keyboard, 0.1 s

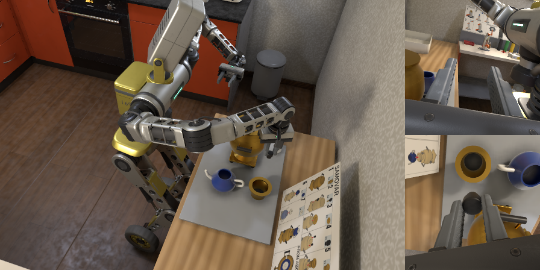R 288 926 799, 0 100 0, -99 0 -11, 23. L 138 924 1192, -37 -12 -92, -93 0 37, 40. Base. Camera 1202, 3 73 69, 100 -5 0

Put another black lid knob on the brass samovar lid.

R> a3 r6 w24 q7 x23
